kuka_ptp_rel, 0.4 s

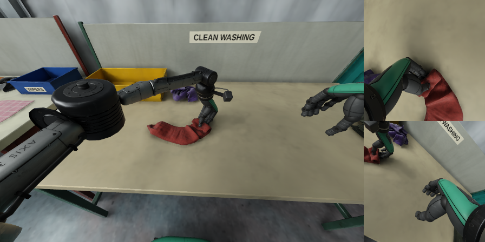R joints 50 112 -28 127 98 -55 23, 440 -359 1001, 0 1 -100, 100 10 0, 59, tips 15 10 124, 21 84 126, 4 84 126, -12 85 122, -28 87 109. L joints 101 -1 -95 51 93 -75 -1, 576 -69 843, -27 35 -90, -55 71 44, 9, tips 15 -32 125, 21 -56 126, 4 -56 126, -12 -56 122, -28 -58 109. Torso joints 184. Base. Head 3 32. Camera 177 4 1233, 73 4 -68, 5 -100 -1

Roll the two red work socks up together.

R: PTP_REL {A1 -0.20, A2 -0.11, A3 -0.12, A4 0.04, A5 -0.27, A6 0.14, A7 0.12}
R: GRIP(59.3)
L: PTP_REL {A1 -1.29, A2 -1.61, A3 2.05, A4 -2.81, A5 -2.11, A6 -2.95, A7 -1.04}
L: GRIP(0.0)
L: SET_thumb({thumb_x -0.4, thumb_y -1.9, thumb_z -0.2})
L: SET_index({index_x 0.2, index_y 5.5, index_z -1.2})
L: SET_middle({middle_x -0.2, middle_y 4.0, middle_z -0.7})
L: SET_ring({ring_x -0.1, ring_y 6.5, ring_z 0.2})
L: SET_little({little_x 0.8, little_y 7.0, little_z 0.1})
SET_torso({t1 1.3})
